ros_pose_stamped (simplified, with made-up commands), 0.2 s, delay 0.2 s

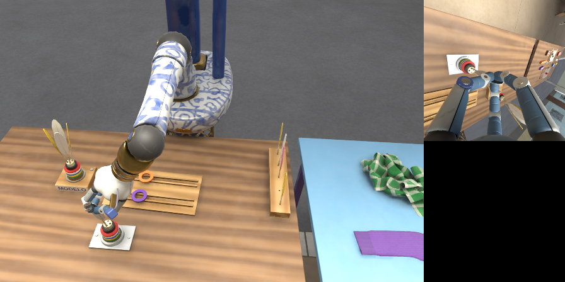R 701 -108 210, 10 -59 -80, -38 -77 51, 0, tips 0 -8 146, 7 2 147, -8 5 146. Base. Camera 1155 207 885, -72 -5 -69, -7 100 1
pose: {position: {x: 0.7008, y: -0.1076, z: 0.2099}, orientation: {x: 0.934, y: -0.169, z: 0.109, w: 0.295}}
gripper: {position: 0.0003}
thumb: {thumb_x: 0.0000, thumb_y: -0.0079, thumb_z: 0.1461}
index: {index_x: 0.0067, index_y: 0.0024, index_z: 0.1468}
middle: {middle_x: -0.0079, middle_y: 0.0053, middle_z: 0.1462}
base: {forward: 0.0000, left: 0.0000, turn_left: 0.000}

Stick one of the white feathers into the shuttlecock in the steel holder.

pose: {position: {x: 0.7009, y: -0.1077, z: 0.2098}, orientation: {x: 0.934, y: -0.169, z: 0.110, w: 0.295}}
gripper: {position: 0.0078}
thumb: {thumb_x: 0.0000, thumb_y: -0.0127, thumb_z: 0.1457}
index: {index_x: 0.0120, index_y: 0.0054, index_z: 0.1465}
middle: {middle_x: -0.0123, middle_y: 0.0076, middle_z: 0.1459}
base: {forward: -0.0001, left: 0.0001, turn_left: 0.000}
